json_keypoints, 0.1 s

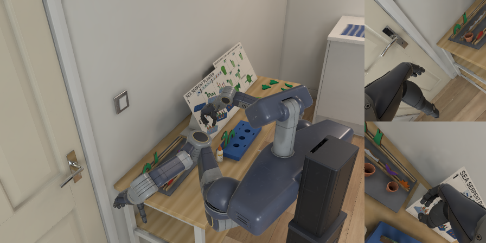R 622 -309 915, 5 -21 -98, 97 26 -1, 22, tips 15 28 124, 24 65 125, 6 66 125, -10 40 66, -21 39 60. L 398 340 951, 0 0 -100, -100 0 0, 96, tips 15 12 123, 21 -106 124, 4 -106 125, -13 -107 122, -28 -104 102. Base. Camera -373 765 1891, 63 -55 -55, -69 -72 -5
{"right": {"points": [616.3, -283.1, 1032.0, 601.6, -314.1, 915.1, 642.0, -303.2, 914.7], "thumb": [15.0, 28.5, 124.0], "index": [23.7, 65.1, 125.4], "middle": [6.0, 65.6, 125.1], "ring": [-9.8, 40.3, 65.7], "little": [-21.5, 39.0, 59.7]}, "left": {"points": [398.7, 339.2, 1070.6, 340.5, 339.6, 950.7, 456.5, 339.6, 950.5], "thumb": [15.1, 12.0, 123.1], "index": [21.1, -105.7, 124.2], "middle": [4.0, -106.2, 125.3], "ring": [-12.5, -106.9, 121.6], "little": [-28.1, -104.4, 102.2]}, "base": [0.0, 0.0, 0.000]}

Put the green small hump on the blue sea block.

{"right": {"points": [642.0, -244.8, 1033.0, 626.7, -270.2, 914.9, 667.1, -259.3, 914.7], "thumb": [15.0, 29.2, 124.0], "index": [23.7, 65.0, 125.4], "middle": [5.9, 65.6, 125.1], "ring": [-9.8, 40.4, 65.7], "little": [-21.3, 38.9, 59.7]}, "left": {"points": [398.5, 339.3, 1070.6, 340.3, 339.5, 950.7, 456.3, 339.5, 950.5]}, "base": [-0.1, -0.2, 0.000]}
